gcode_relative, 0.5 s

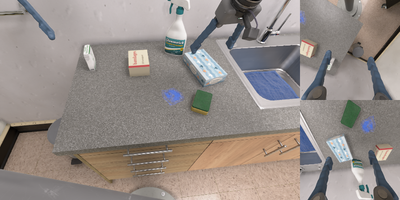R 590 -130 201, 29 14 -95, -37 93 2, 124. L 383 382 300, 0 0 -100, -56 83 0, 124. Camera 93 12 509, 60 9 -80, 16 -99 0

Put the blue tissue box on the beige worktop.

T1 G91 G1 X87.4 Y-11.5 Z-67.3 A1.8 B-6.5 C4.6 S124.0
